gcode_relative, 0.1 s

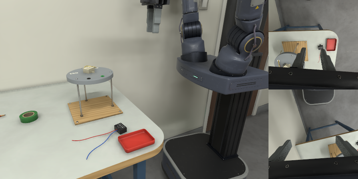R 363 -105 1226, 0 0 -100, 0 100 0, 110. L 499 238 1126, 6 1 -100, -6 100 0, 36. Camera 742 838 1172, -26 -89 -38, -96 29 -1

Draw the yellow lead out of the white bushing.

T2 G91 G1 X18.2 Y-12.6 Z-8.2 A0.0 B-0.8 C0.9 S30.4
